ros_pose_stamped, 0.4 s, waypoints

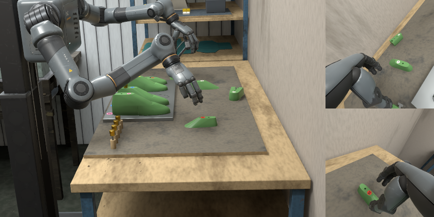R 603 -243 116, 31 12 -94, 34 -94 0, 50, tips 17 13 124, 27 80 125, 6 80 125, -13 40 67. L 561 320 171, 0 0 -100, -94 35 0, 74, tips 17 -1 123, 28 -92 125, 6 -92 125, -13 -40 66. Base. Camera 610 -1866 634, -7 94 -32, 100 6 -4
right_pose: {position: {x: 0.6034, y: -0.2430, z: 0.1163}, orientation: {x: -0.971, y: -0.171, z: -0.166, w: 0.031}}
right_gripper: {position: 0.0504}
right_thumb: {thumb_x: 0.0173, thumb_y: 0.0133, thumb_z: 0.1239}
right_index: {index_x: 0.0266, index_y: 0.0800, index_z: 0.1247}
right_middle: {middle_x: 0.0056, middle_y: 0.0803, middle_z: 0.1246}
right_ring: {ring_x: -0.0131, ring_y: 0.0399, ring_z: 0.0667}
left_pose: {position: {x: 0.5606, y: 0.3196, z: 0.1706}, orientation: {x: 0.571, y: -0.821, z: 0.001, w: 0.002}}
left_gripper: {position: 0.0744}
left_thumb: {thumb_x: 0.0165, thumb_y: -0.0009, thumb_z: 0.1234}
left_index: {index_x: 0.0276, index_y: -0.0916, index_z: 0.1250}
left_middle: {middle_x: 0.0056, middle_y: -0.0920, middle_z: 0.1250}
left_ring: {ring_x: -0.0131, ring_y: -0.0402, ring_z: 0.0665}
base: {forward: 0.0000, left: 0.0000, turn_left: 0.000}

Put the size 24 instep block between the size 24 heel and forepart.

right_pose: {position: {x: 0.6298, y: -0.2526, z: 0.0715}, orientation: {x: -0.986, y: -0.021, z: -0.168, w: -0.002}}
right_gripper: {position: 0.0503}
right_thumb: {thumb_x: 0.0171, thumb_y: 0.0127, thumb_z: 0.1239}
right_index: {index_x: 0.0265, index_y: 0.0796, index_z: 0.1246}
right_middle: {middle_x: 0.0056, middle_y: 0.0796, middle_z: 0.1246}
right_ring: {ring_x: -0.0132, ring_y: 0.0399, ring_z: 0.0661}
left_pose: {position: {x: 0.5605, y: 0.3196, z: 0.1705}, orientation: {x: 0.571, y: -0.821, z: 0.001, w: 0.002}}
left_gripper: {position: 0.0747}
left_thumb: {thumb_x: 0.0164, thumb_y: -0.0010, thumb_z: 0.1234}
left_index: {index_x: 0.0272, index_y: -0.0918, index_z: 0.1250}
left_middle: {middle_x: 0.0056, middle_y: -0.0926, middle_z: 0.1250}
left_ring: {ring_x: -0.0132, ring_y: -0.0402, ring_z: 0.0666}
